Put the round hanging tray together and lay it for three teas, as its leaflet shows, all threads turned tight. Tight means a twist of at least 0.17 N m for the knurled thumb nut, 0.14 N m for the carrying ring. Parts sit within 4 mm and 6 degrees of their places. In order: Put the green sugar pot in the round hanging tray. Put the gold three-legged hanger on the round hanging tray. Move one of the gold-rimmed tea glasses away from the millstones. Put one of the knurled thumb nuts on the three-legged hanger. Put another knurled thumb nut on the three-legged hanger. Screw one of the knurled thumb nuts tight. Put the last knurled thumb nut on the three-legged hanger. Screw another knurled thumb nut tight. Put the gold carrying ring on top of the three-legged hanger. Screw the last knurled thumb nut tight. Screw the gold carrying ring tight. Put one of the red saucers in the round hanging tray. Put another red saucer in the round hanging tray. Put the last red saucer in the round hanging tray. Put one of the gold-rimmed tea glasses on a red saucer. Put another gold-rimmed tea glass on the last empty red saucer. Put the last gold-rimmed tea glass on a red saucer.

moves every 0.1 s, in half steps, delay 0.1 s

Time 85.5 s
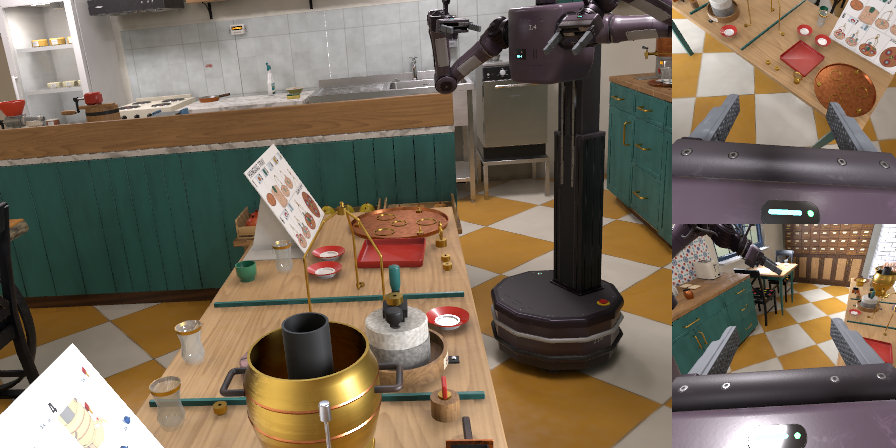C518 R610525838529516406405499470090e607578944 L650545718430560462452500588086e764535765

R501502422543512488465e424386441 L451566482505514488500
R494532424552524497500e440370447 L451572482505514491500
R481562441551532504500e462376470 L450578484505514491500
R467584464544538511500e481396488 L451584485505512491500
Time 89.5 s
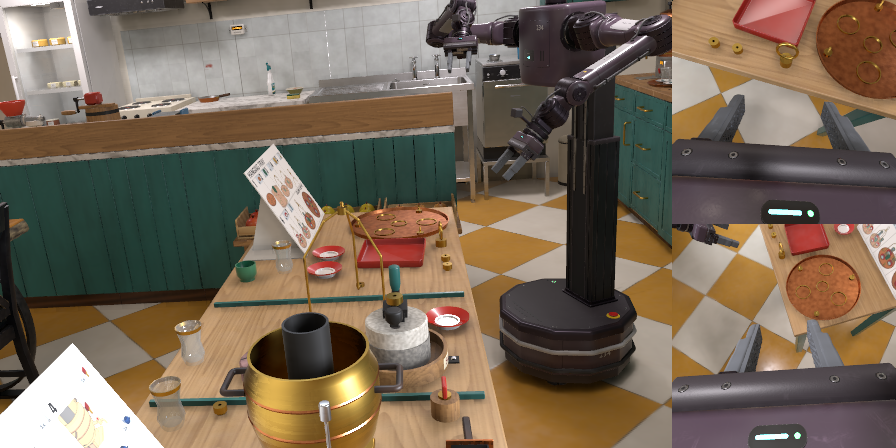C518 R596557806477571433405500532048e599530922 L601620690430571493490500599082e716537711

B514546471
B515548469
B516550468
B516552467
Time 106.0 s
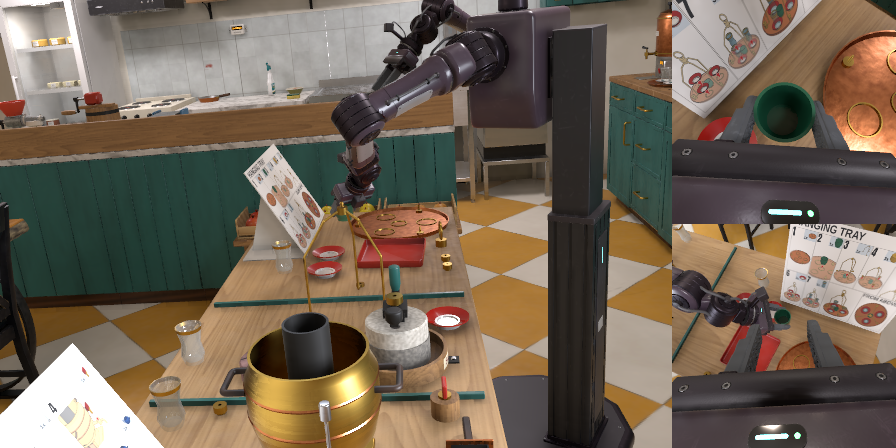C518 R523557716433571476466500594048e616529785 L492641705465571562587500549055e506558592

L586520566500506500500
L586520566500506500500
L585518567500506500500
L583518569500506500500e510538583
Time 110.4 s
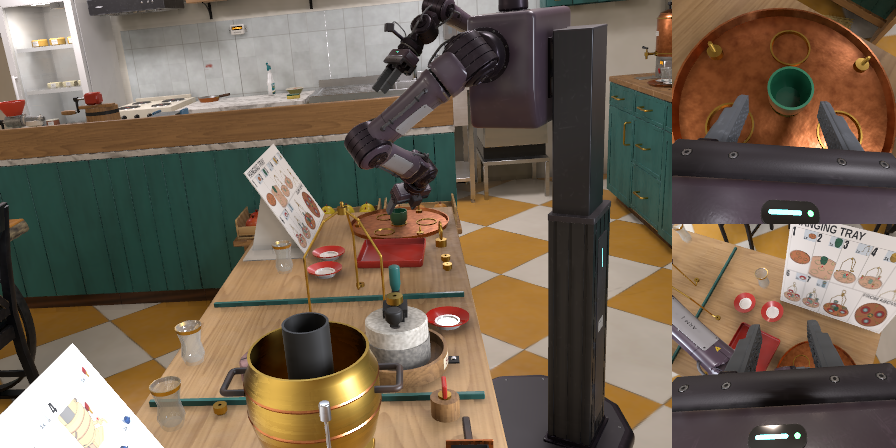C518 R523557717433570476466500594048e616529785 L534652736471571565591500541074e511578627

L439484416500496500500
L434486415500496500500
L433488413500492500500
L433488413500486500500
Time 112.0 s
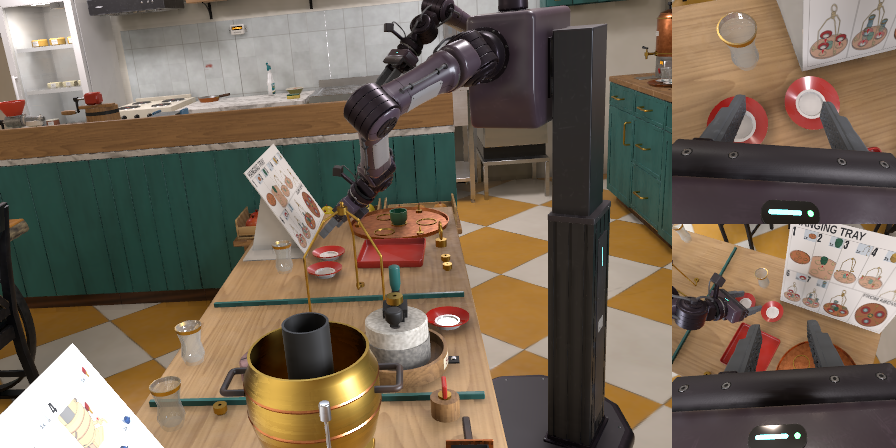C518 R523557716433571476466500594048e616529785 L479642666436571529540499591080e514551576

L446488420500462500500
L443490417500462500500
L441490413500464500500
L440488409499464499500
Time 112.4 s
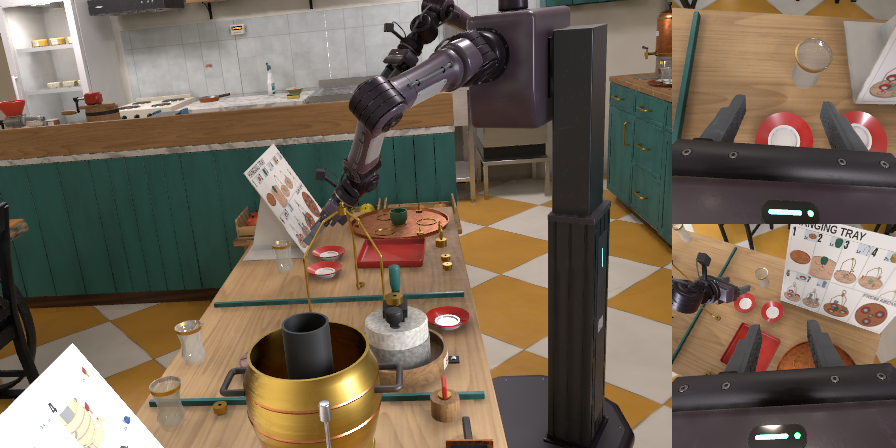C518 R523557716433571476466500594048e616529785 L466640649430571510513499599080e516548571

L438488408499466499500
L440488406499466501500
L443488409499468501500
L443488409500472500500
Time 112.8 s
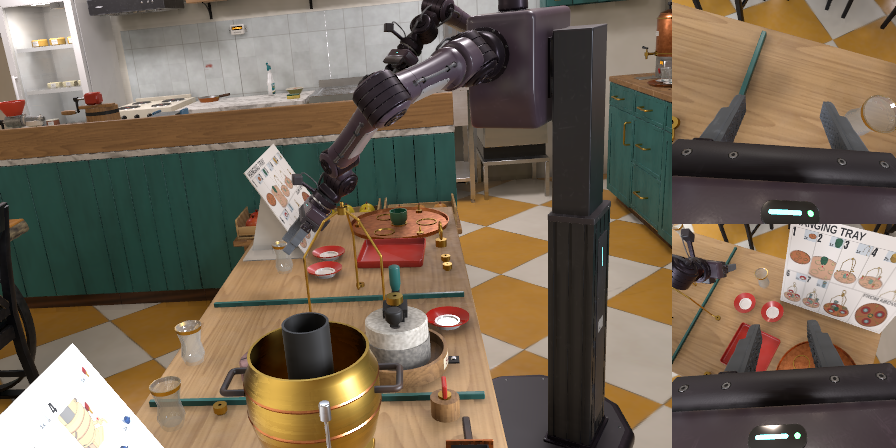C518 R523557716433571476466500594048e616529785 L452638628430571491487500599080e519544568

L443488409500474500500
L447488413500476500500
L456488427500480500500
L468490446499486501500
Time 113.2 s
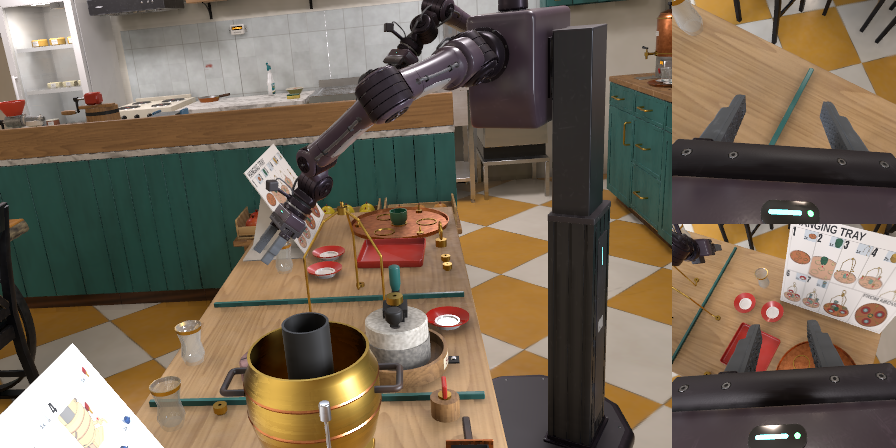C518 R523557716433571476466500594048e616529785 L439636608433571477467499594080e520542567

L485494472499492501500
hold
hold
hold
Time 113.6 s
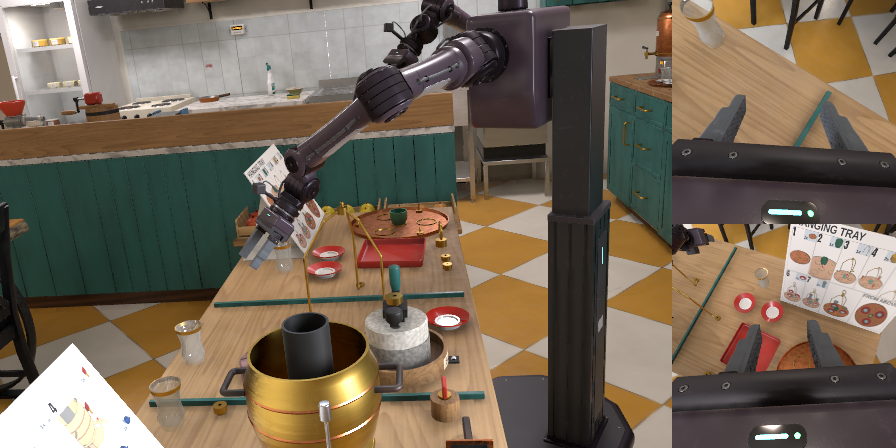C518 R523557716433571476466500594048e616529786 L434635600435571472460500592080e520542567

hold
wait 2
L503498503
hold
hold
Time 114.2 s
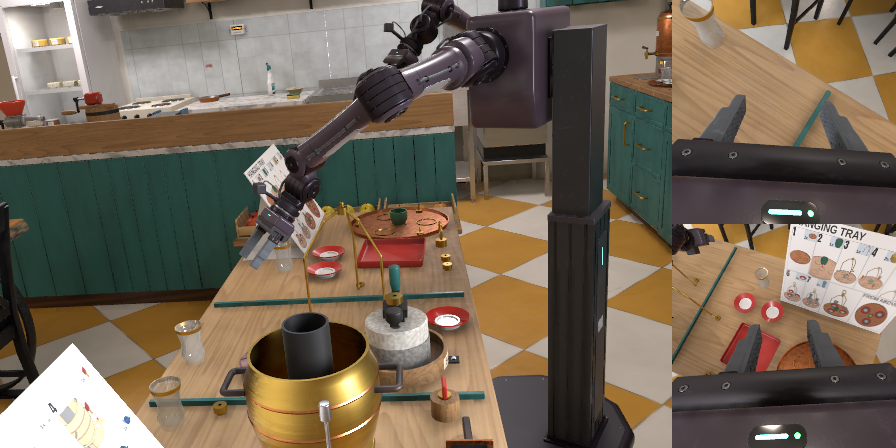C518 R523557716433571476466500594048e616529786 L434635601435571472460500592080e520542567

L503496500
hold
B499502500
B496507500
B491515499
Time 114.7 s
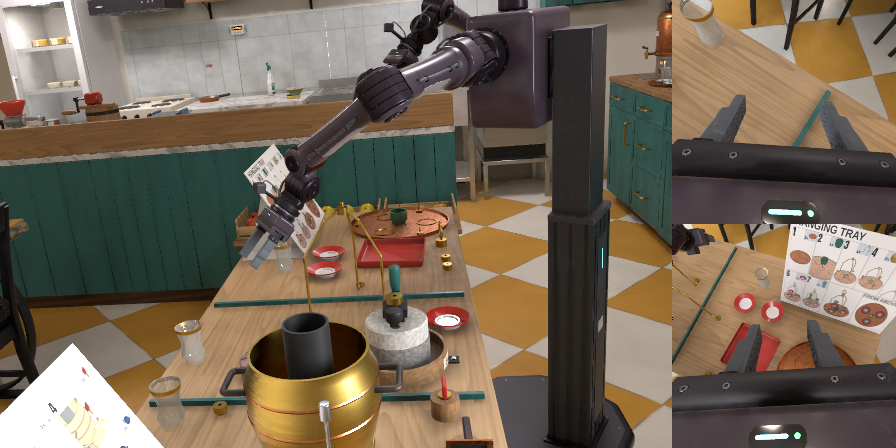C518 R523557716433571476466500594048e616529785 L434635601435571472460500592080e520542566

R503498494 B486524499
B482532498
B479538498
B475544498
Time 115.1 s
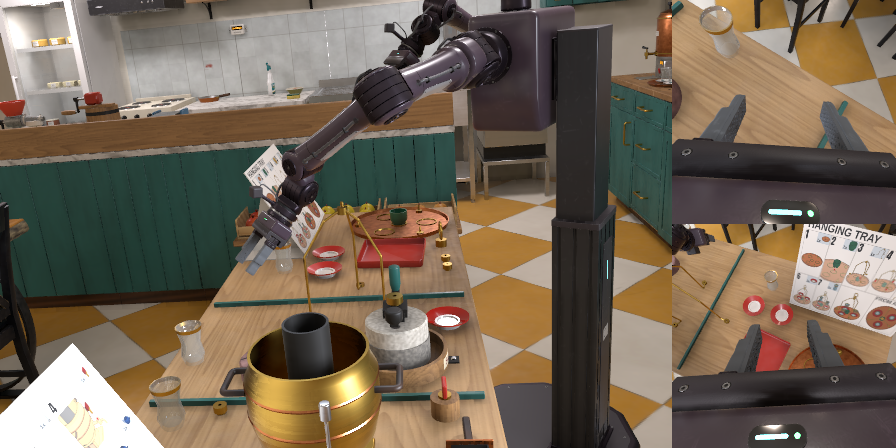C518 R523557703433570476466500594048e615529774 L433634588435570472461500592080e518542555

B472549498
B471553497
B469555497
B468557497
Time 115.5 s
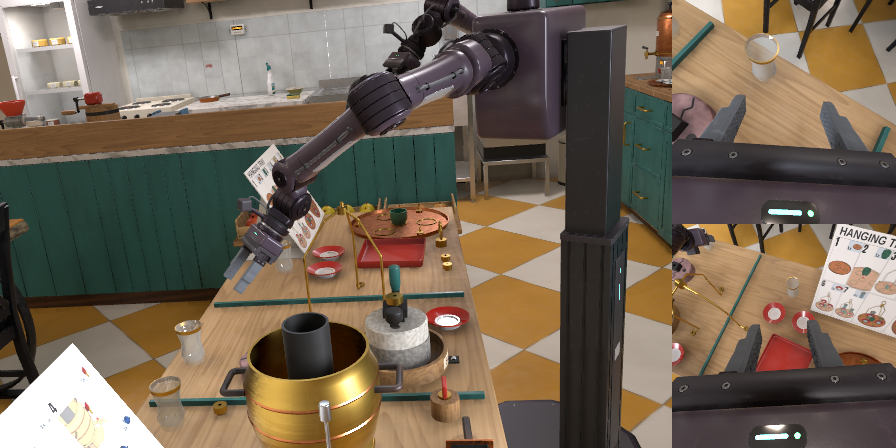C518 R520557678433571477467500594048e614529750 L430635564435571473461500592080e515542532

B468558497
B468557497
B469555498
B470552498
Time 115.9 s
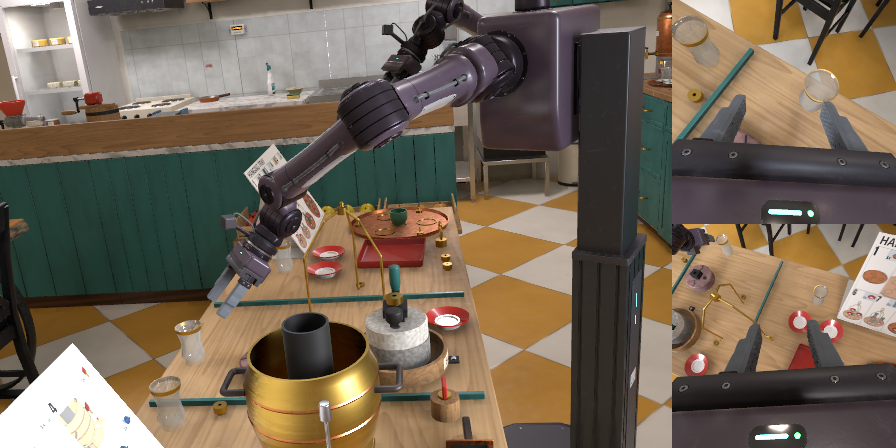C518 R517557650433571478468500595048e612529721 L426635536434571474462500593080e511542504

B473548498
B476543498
B480537498
B483530498
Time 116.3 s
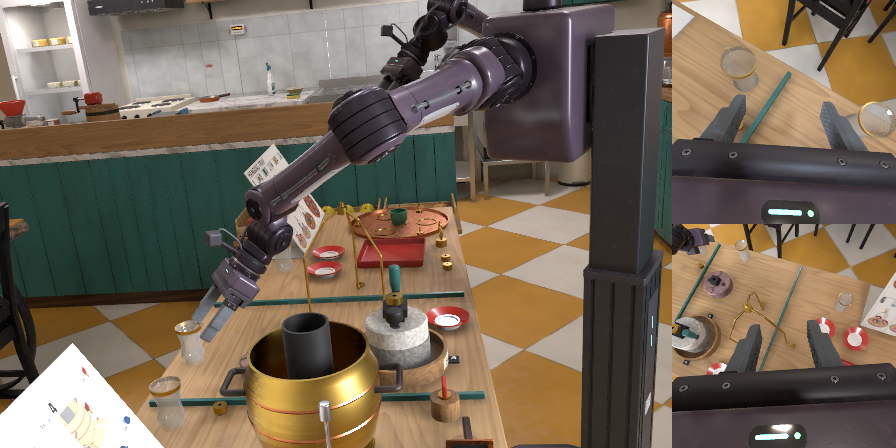C518 R515557627433571478469500595048e610530696 L423635514434571474463500593080e508543480

B487522499
B492514499
B496506500
hold
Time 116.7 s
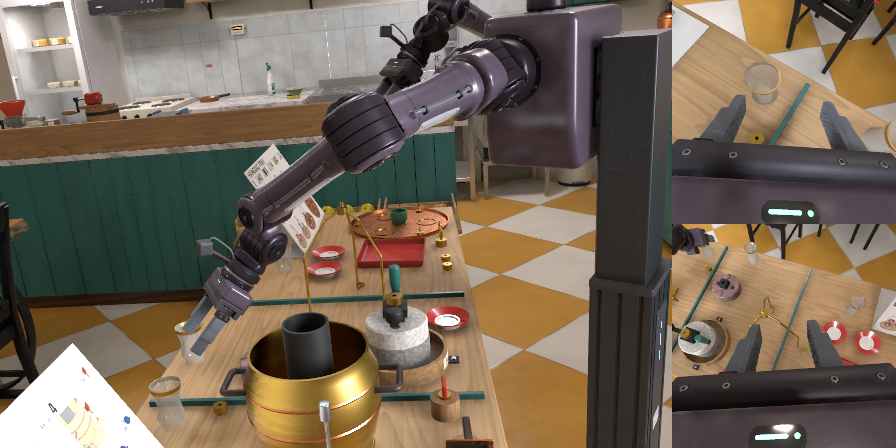C518 R514557617433571478469500595048e610530685 L422635505434571474463500593080e506543469

hold
hold
hold
hold
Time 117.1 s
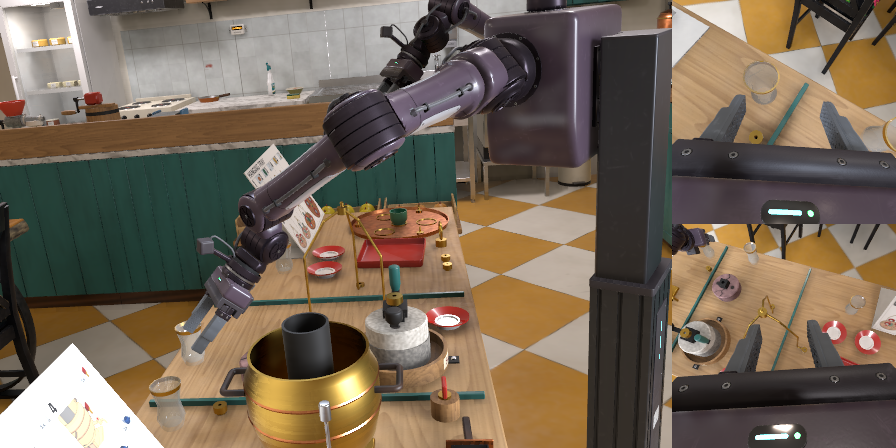C518 R514558618433571478469500595048e609530684 L422635506434571474463500593080e506543468

hold
hold
hold
hold
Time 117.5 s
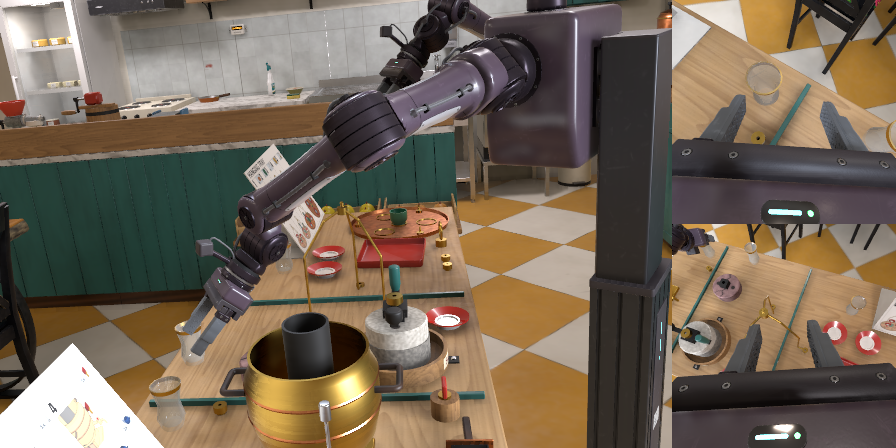C518 R514557617433571478469500595048e609529684 L422635505434571474463500593080e506542468

R497518492 L503498500
R488540478
R477564465
R472580460
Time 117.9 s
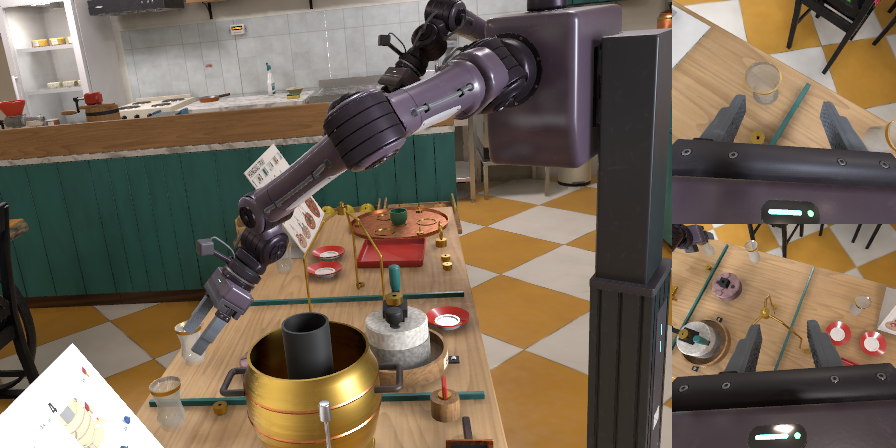C518 R512564614433571478469500595048e607531684 L422635505434571474463500593080e506542468

R470588456
R470592456500498500500
R470590456
R473586459
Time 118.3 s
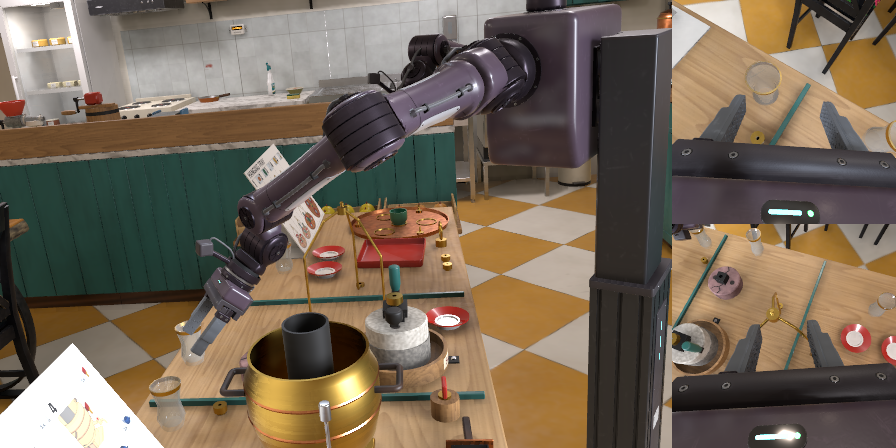C518 R504584605434571477468500595048e597541680 L422635505434571474463500593080e506542468

R479568467
R485548475
R495526487
R501508499
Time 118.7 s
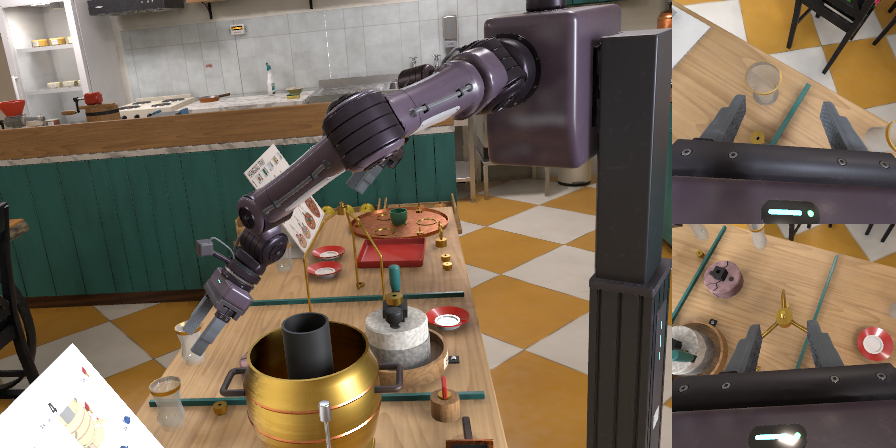C518 R499598598433571477468500595048e591550675 L422635505434571474463500593080e506542468

hold
hold
R491508498
R479522494
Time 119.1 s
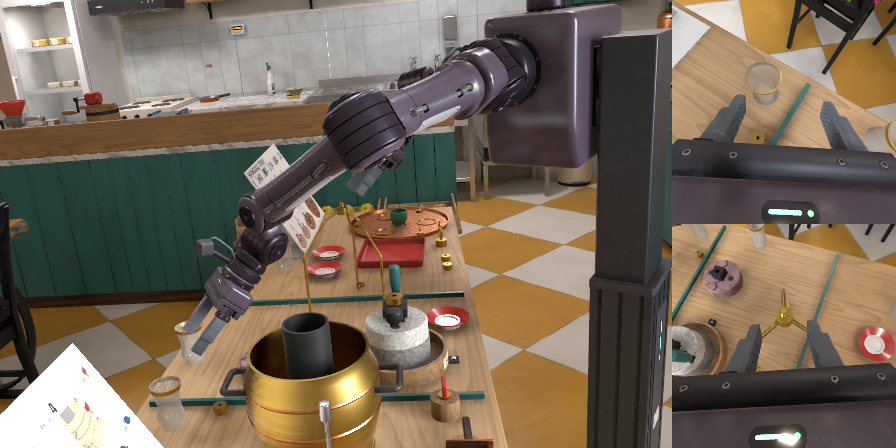C518 R499598598433571477468500595048e591551675 L422635505434571474463500593080e506542468

R474528493499498501500
R474528493
R480524492
R484516494
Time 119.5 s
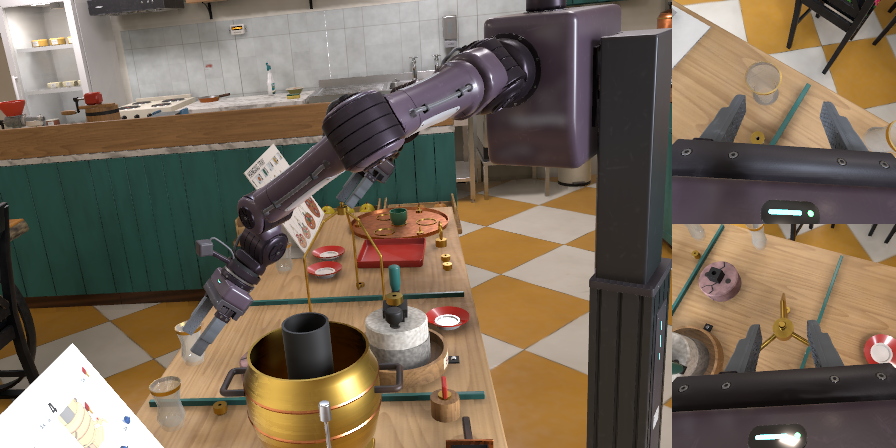C518 R493605596433571476467500594048e588554672 L422635505434571474463500593080e506542468

R494508497
R501502499
hold
R504498501500500500465
hold
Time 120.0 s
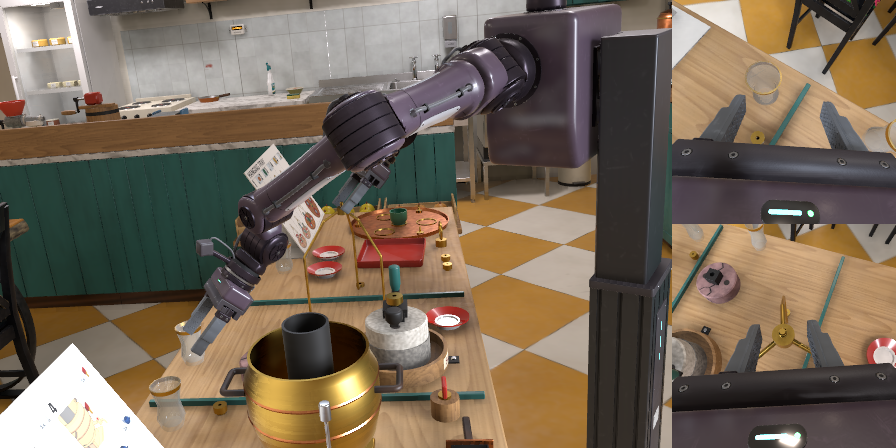C518 R491606595433570476467500594048e586555671 L422635505434571474463500593080e506542468

hold
hold
hold
hold
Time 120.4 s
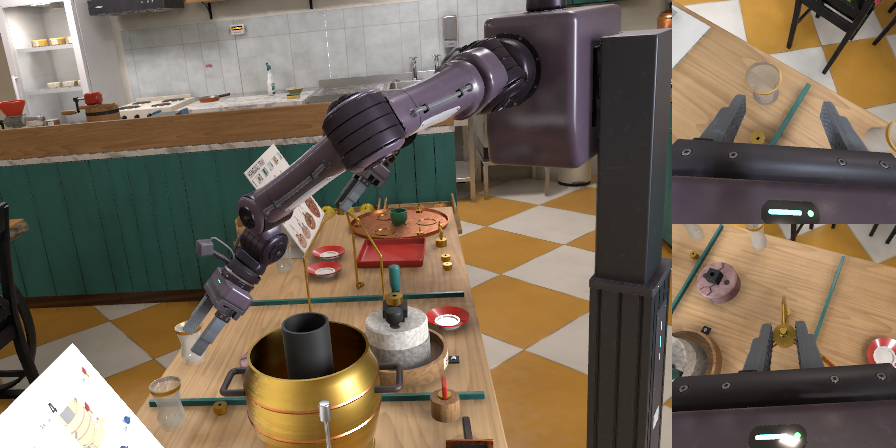C518 R491606595433571476467500594023e586555671 L422635505434571474463500593080e506542468

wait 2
R501486501501502501500
R503474503
R506466514500502500500
R513466531
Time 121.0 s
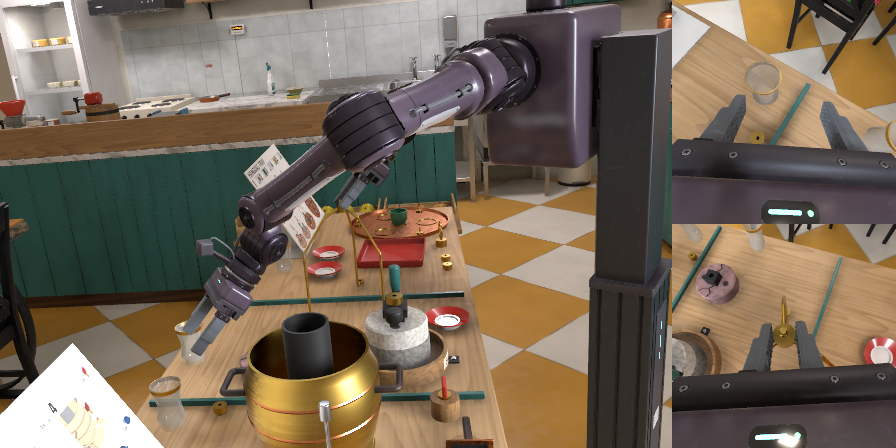C518 R491604596433571478468500595023e586554671 L422635505434571474463500593080e506542468

R519468556
R524472574500502503500
R525474585e559480533
R526476584501504501500e558478529
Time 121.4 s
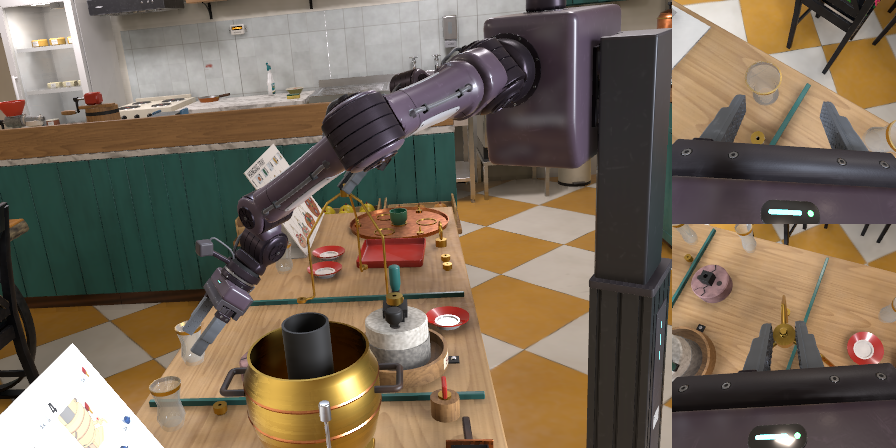C518 R494598607433571478469500595023e594551677 L422635505434571474463500593080e506542468

R524478583e559482525
R524482583500502500500e562486522
R526482584500502500500e563486520
R527482585500504500500e561488516
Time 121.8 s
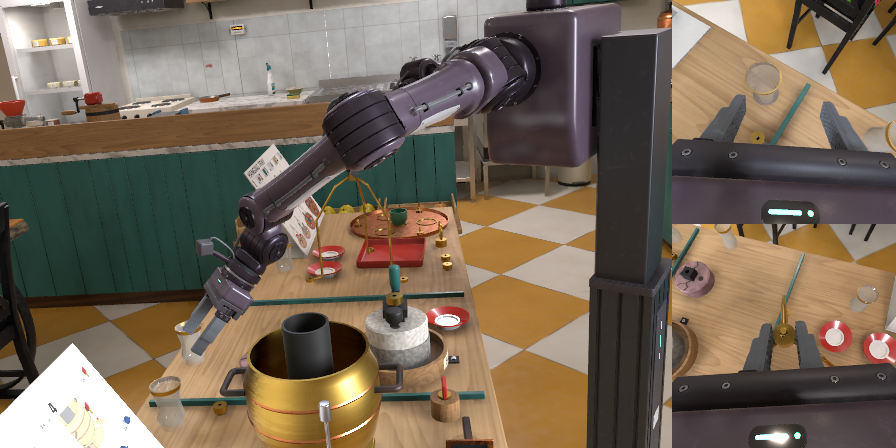C518 R499594625433571479471500596023e608546683 L422635505434571474463500593080e506542468

R527484585501504501500e556486511
R527486585501504501500e551486507
R525486585500504500500e550490505
R525488585499504501500e547490502
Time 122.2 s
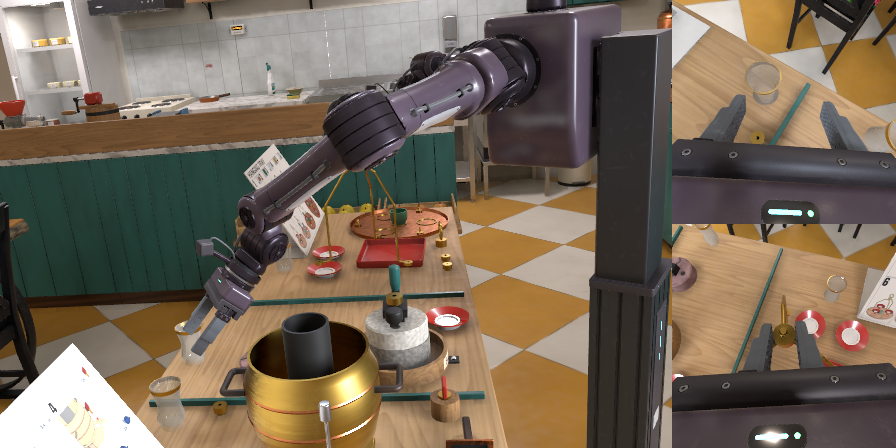C518 R505591644432571481473499596023e622543685 L422635505434571474463500593080e506542468

R527492585500504500500
R529490587501506501500
R527488585501506501500
R527492585500506500500
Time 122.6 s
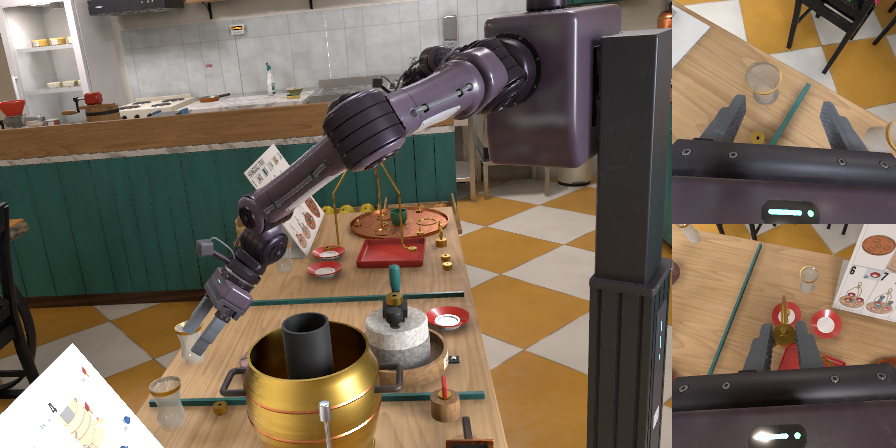C518 R510589663431571483476500597023e632541686 L422635505434571474463500593080e506542468

R526492587500506500500
R526494587501506501500
R527494585501506501500
R527494585
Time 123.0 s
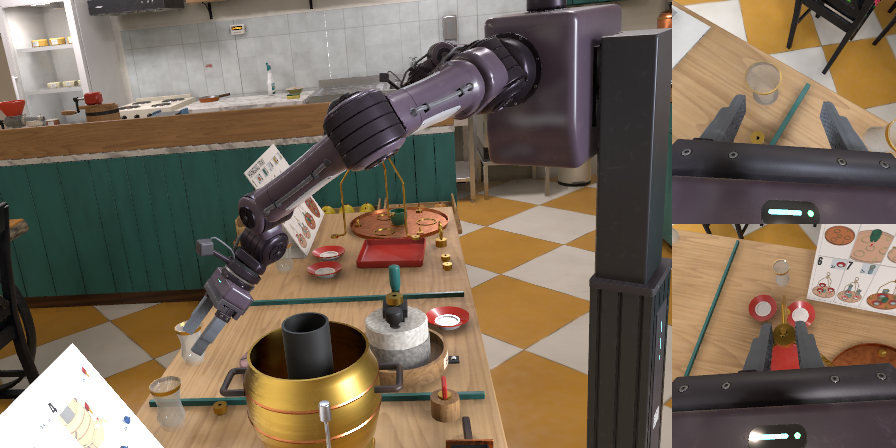C518 R515588682431571486480500598023e638540685 L422635505434571474463500593080e506542468

R527494585500506500500
R527494585
R527496585501506501500
R526498584501508501500
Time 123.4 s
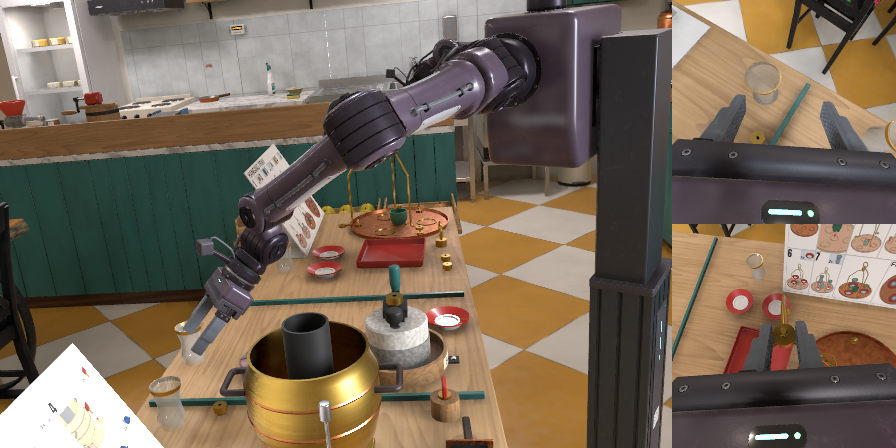C518 R521587701430571488484500599023e641539685 L422635505434571474463500593080e506542468

R527502585500510500500
R527504585500510500500
R529508584500512500500e482494505
R527512582501514501500e479496505
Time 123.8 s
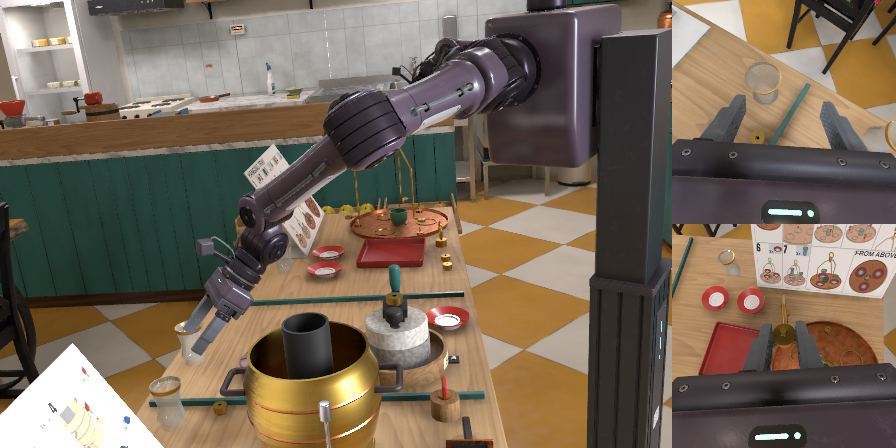C518 R526588721430571493490500599023e639539685 L422635505434571474463500593080e506542468

R526518581501518501500e477502504 Le496506504
R526530575500520500500
R522530559500520500500
R514526538500518500500
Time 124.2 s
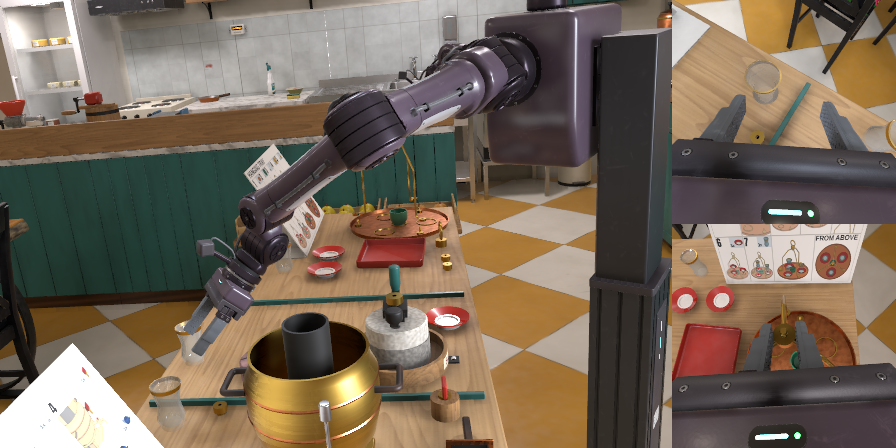C518 R531593739429571502502500600023e636539685 L422635505434571474463500593080e506543468

R509516517
hold
R503496497501502501500
hold
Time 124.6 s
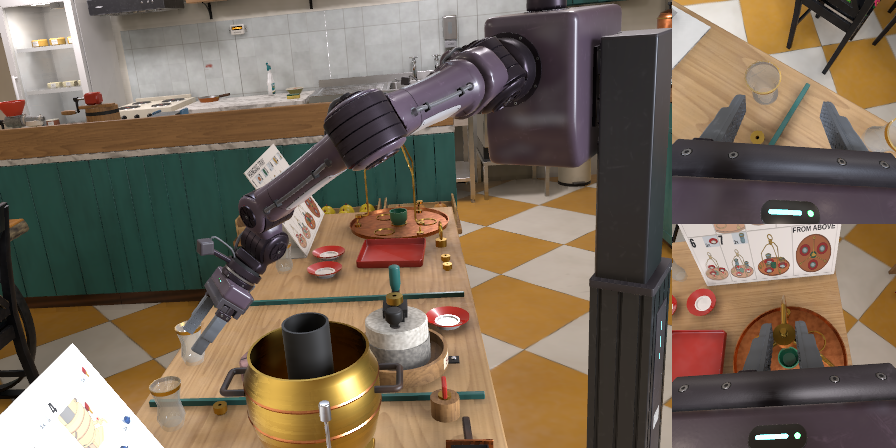C518 R533597745430571507510500599023e636540685 L422635505434571474463500593080e506542468

R503496497500500500500
hold
hold
hold
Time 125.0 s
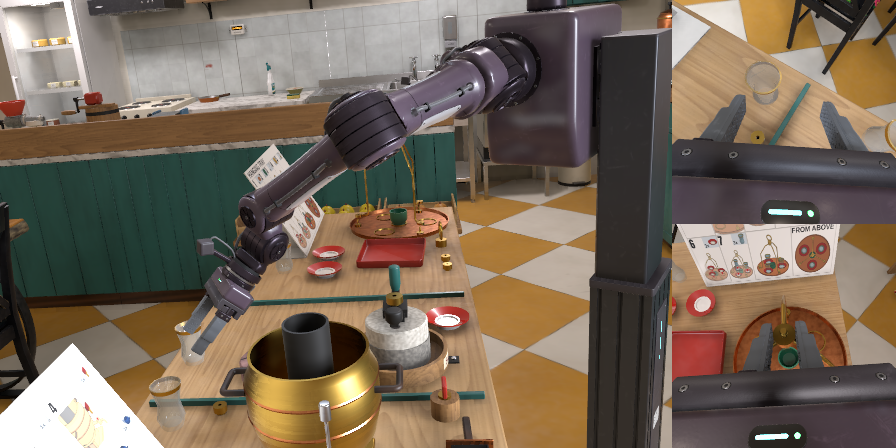C518 R533597744430571508511500599023e636540685 L422635505434571474463500593080e506542468

hold
R503496494
hold
R501494496
hold
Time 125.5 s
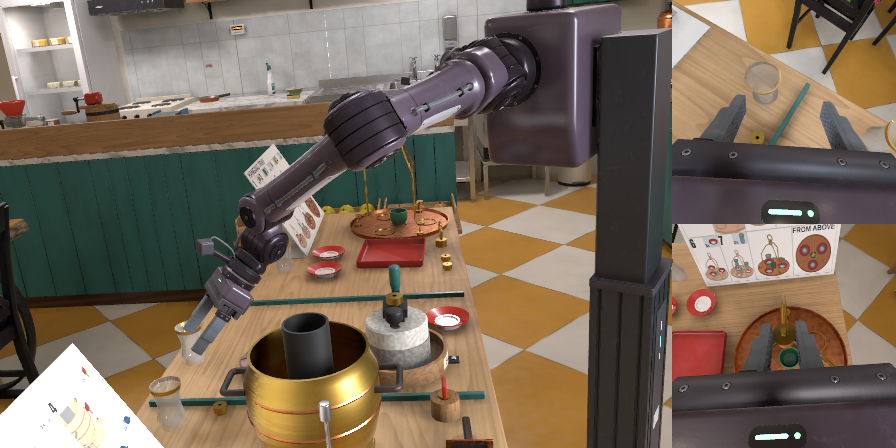C518 R533597744430571508511500599023e636540685 L422635505434571474463500593080e506542468

hold
hold
R497498494500498500500
R493498493
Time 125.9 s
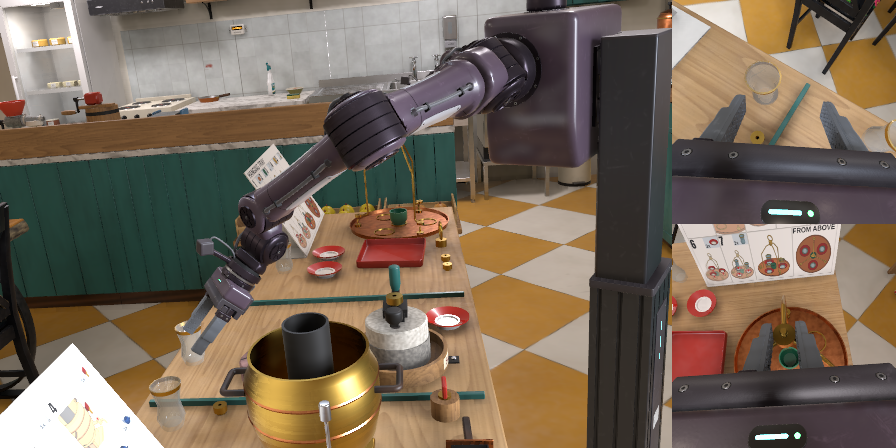C518 R533597744430571508511500599023e636540685 L422635505434571474463500593080e506542468

R494496495
hold
hold
hold
hold
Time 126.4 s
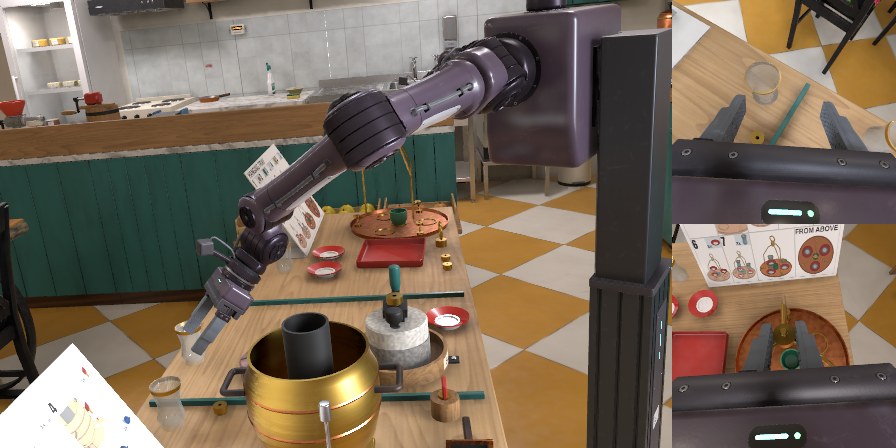C518 R531597743430571507510500599023e635540685 L422635505434571474463500593080e506542468

R503498497
R504500498
R504502498
R504504498
R503508497
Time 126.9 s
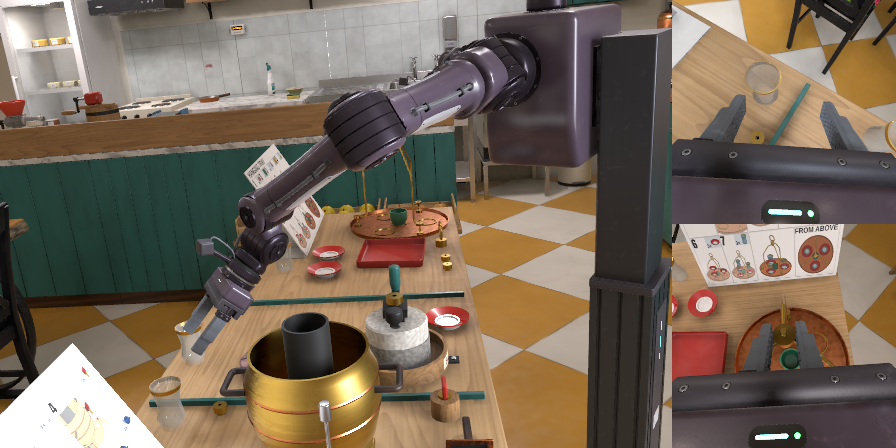C518 R532598743430571507510500599023e635540685 L422635505434571474463500593080e506542468

R503508497
R503508497
R501508499
R501508499
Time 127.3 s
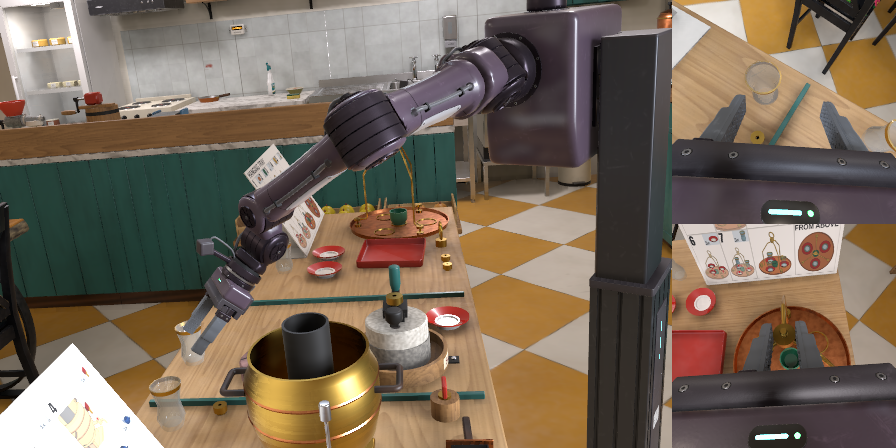C518 R532600743430571507510500599023e635541685 L422635505434571474463500593080e506542468

R503508497
R503508497
R503508497
hold
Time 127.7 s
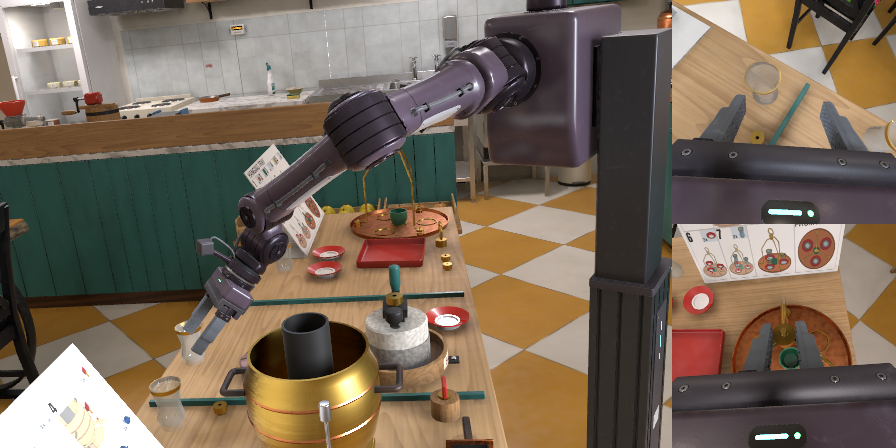C518 R532603743430571507510500599023e635542685 L422635505434571474463500593080e506542468

hold
R501502496500500500521
hold
hold
hold
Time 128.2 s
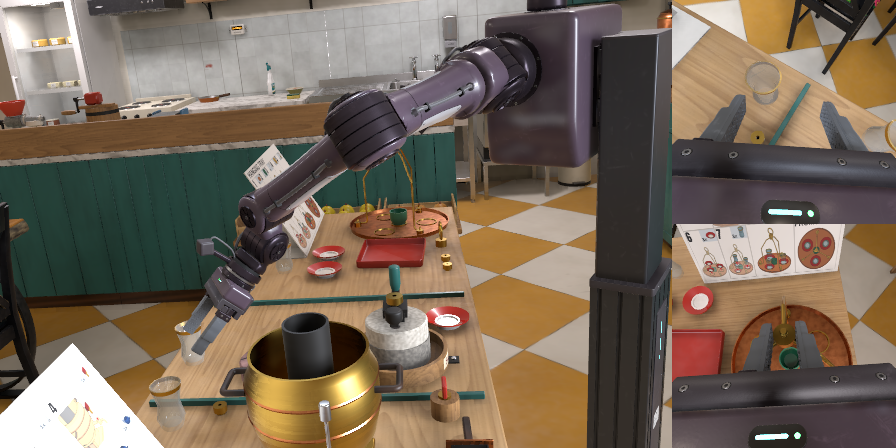C518 R532603743430571508510500599023e635542685 L422635505434571474463500593080e506542468

hold
hold
hold
hold
R503498500
